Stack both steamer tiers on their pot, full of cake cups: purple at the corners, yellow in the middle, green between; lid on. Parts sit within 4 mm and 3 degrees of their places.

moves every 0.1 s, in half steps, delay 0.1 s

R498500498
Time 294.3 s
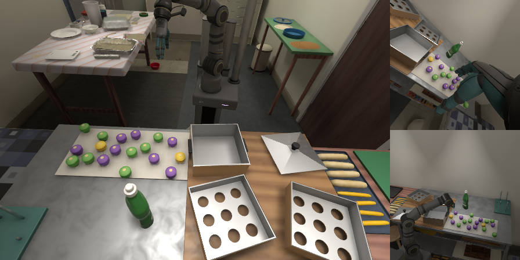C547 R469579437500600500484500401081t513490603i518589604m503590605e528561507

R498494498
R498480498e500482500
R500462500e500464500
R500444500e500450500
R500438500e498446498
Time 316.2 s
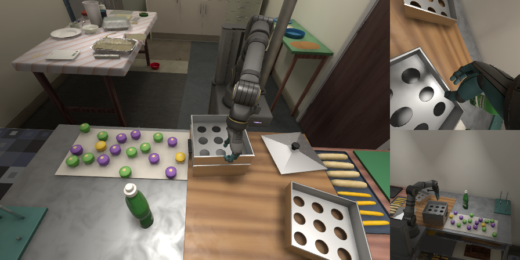C547 R530622343477592532511535407026t512520605i519559605m505559605e557552425

hold
Rt500497500i500504501m500497498
Rt500488502i498514502m499486488
Rt500477500i496523500m499480474
Rt501474498i496524497m500484467
Rt501481497i495516497m501491473
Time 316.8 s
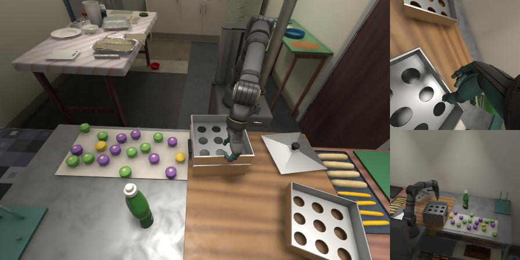C547 R530622343477592532511535407043t512504606i517578607m504541586e557552425

Rm501497486
Rt500496499m500498494
Rm500500496
Rm500501497
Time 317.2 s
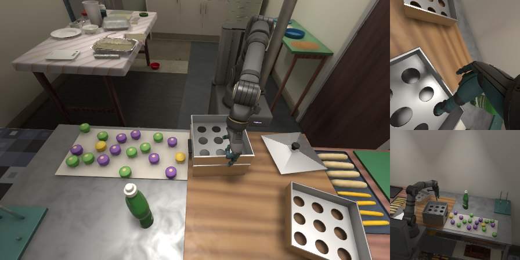C547 R530622343477592532511535407060t513490603i513589604m505535565e557552425

hold
hold
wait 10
R493484505498500498500t500510501i500490501
R484468511499500496500t500515501i500485501
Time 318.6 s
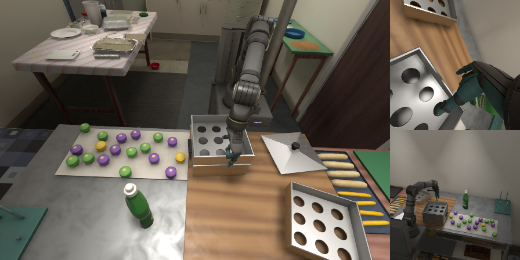C547 R530622343477592532512535407057t513492604i513586604m505537563e557551425

R458462531495500493500t500513502i500487502m500500499
R433470549492500488500t500501500i500498500m500500499
R407486569488500486500t500503500i500498500m500500501
R393500581487500482500t500514500i500487500m500500499
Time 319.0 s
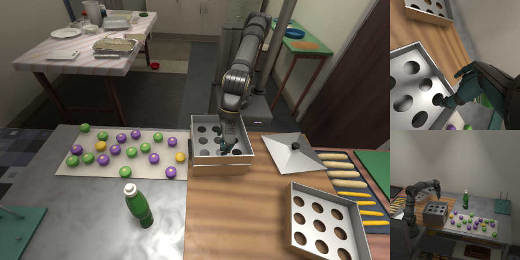C547 R521617350482594528513531406041t513502605i513575605m505537562e555549431

R384514586485500479500t500500499i500499500m500500501
R382522587483500479500t500503500i500496500m500500499
R384532586484500477500t500496500i500505500m500500501
R386540584484500477500t500498500
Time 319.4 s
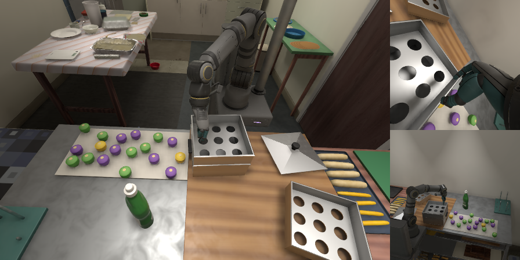C547 R502620364494598520517520404034t513507605i513570606m505537562e550549434

R391554583484500477500
R396566578483500479500
R405584571483500479500
R419598559485500481500e415550461
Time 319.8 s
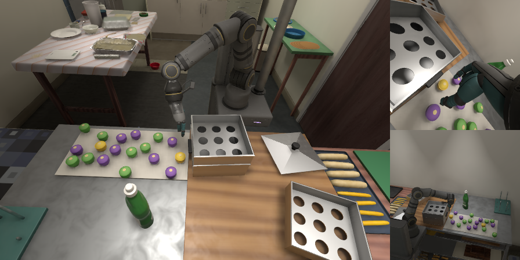C547 R485630377507599511519509402037t513505605i513573606m505537563e539553430

R440606545489500484500
R458602529490500486500
R477584516493500491500
R490562509
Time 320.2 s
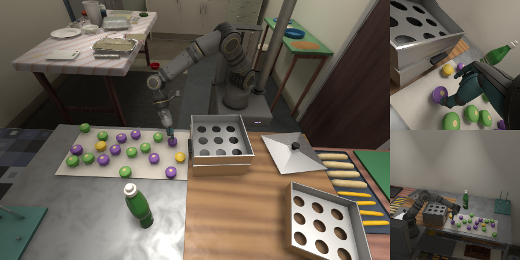C547 R477647383516599504519501402037t513505605i513573606m505537563e527562425

R497538504498500498500
hold
R500508498
hold
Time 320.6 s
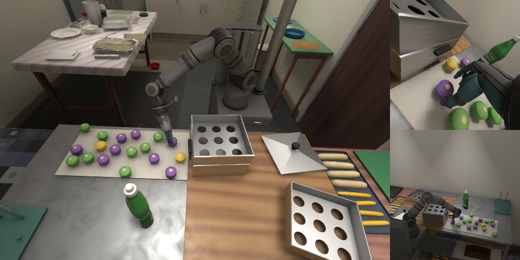C547 R477652383517598503519500402037t513505605i513573606m505537563e524564424

R500500498
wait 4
R502500498
hold
hold
hold
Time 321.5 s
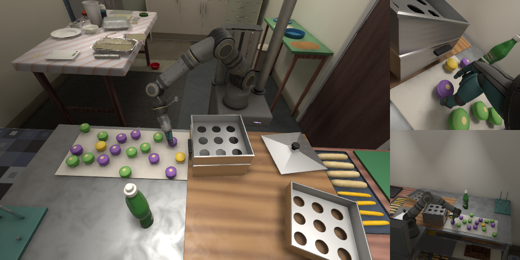C547 R477652383517598504519500402037t513505605i513573606m505537563e524564424

R504512499
R507524497t500506500i500497500m500500499
R509532497t500501500i500501500
R504532499t500507500i500495500
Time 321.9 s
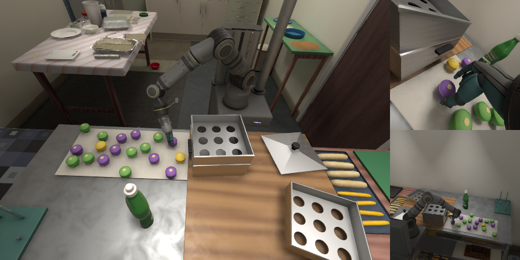C547 R478655383517598504519500402034t513508605i513572606m505537562e524565423

R502526500t500497500i500502500
R500518500t500497500
hold
hold
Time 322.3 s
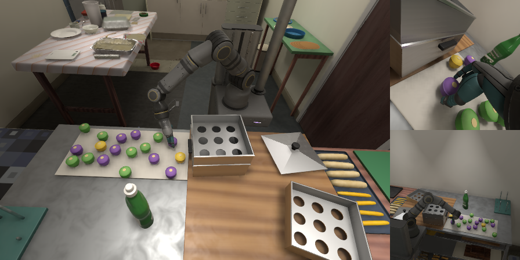C547 R478658383517598504519500402036t513506605i513573606m505537562e522566423

hold
hold
Rt500504500i500498500
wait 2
Rt500503500i500498500
Rt500503500
Rt500503500i500498500
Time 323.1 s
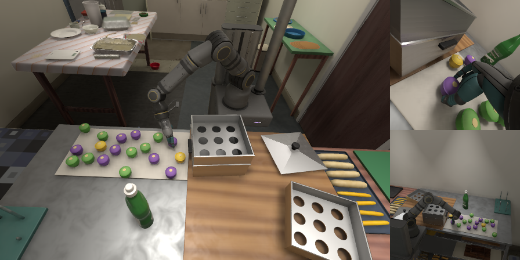C547 R478659383517598504519500402030t513511605i513571606m505537562e522566423

Rt500503500i500497500
Rt500504500
Ri500497500
Rt500500499i500501500
Rt500503499i500496499
Rt500506499i500494499m500500497
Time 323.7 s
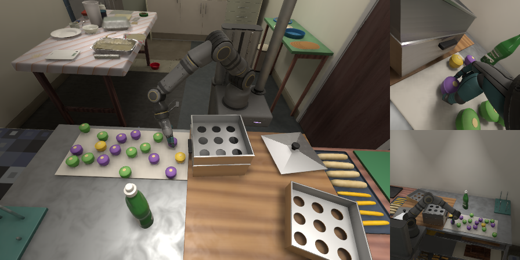C547 R478659383517598504519500402027t513513604i513569606m505537562e522566423

R500492500
R500480500t500508500i500493500
R502458498500498500500i501493500m500500497
R502432498500494500500
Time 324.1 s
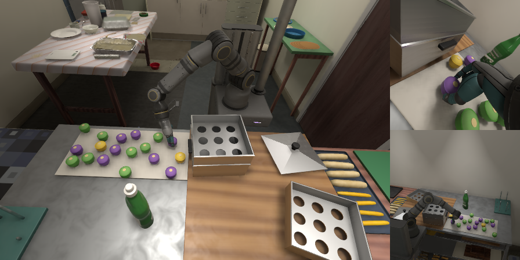C547 R478657383517598504519500402025t513514604i512568605m505537559e523565423

R507404495500490500500i501493499m500500497
R513382494500484500500
R526370488500480500500
R540368482500476500500m500501498
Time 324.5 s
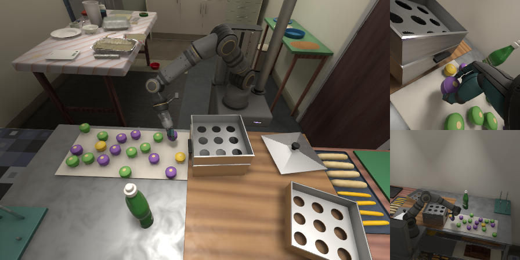C547 R479641382517599504525500403025t513514605i513568605m505537556e529559427

R562378472500474500500
R583396463500472500500
R605424455500472498500
R618454449500470498500
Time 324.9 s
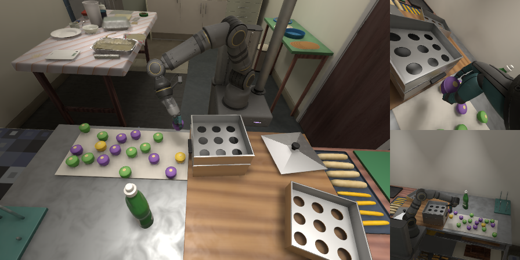C547 R490622378515599507539500408026t513514605i513568605m505538554e538553431

R627480445500470498500
R631498443500470500500
R634508442500470500500
R634512442500470498500
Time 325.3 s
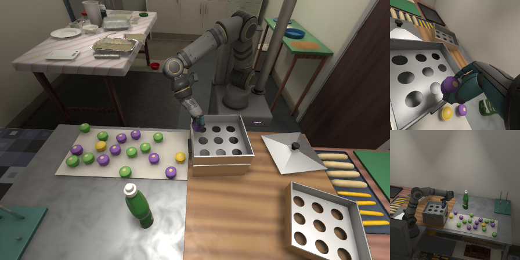C547 R510618369514599509554500416026t513514605i513568605m505538554e546550433

R634514442500472498500
R631514443500474498500
R622522448500478500500
R605536455500482500500
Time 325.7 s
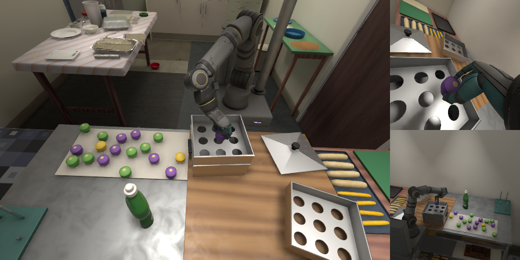C547 R532620360513598512567500426026t513514605i513568605m505538554e550550431

R576546468500486500500
R544548481
R520538491
R507524497498498500500
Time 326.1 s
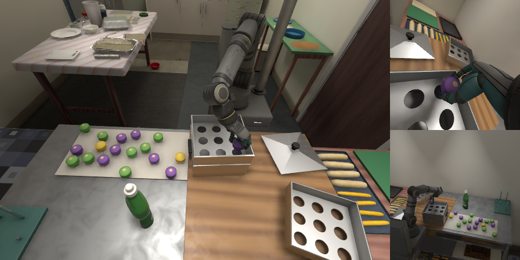C547 R545628355512598513572501431026t513514605i513568605m505538554e550551428

R500512498
hold
hold
hold
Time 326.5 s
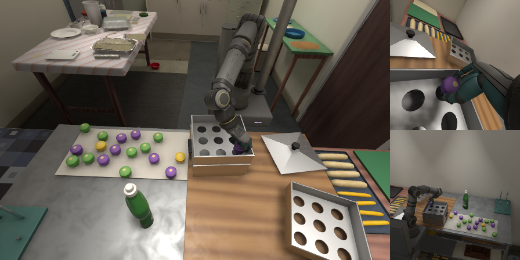C547 R545630354512599512573500432026t513514605i513568605m505538554e550551428

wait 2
R497510504
R497522506t501507499
R497532506
R499534504
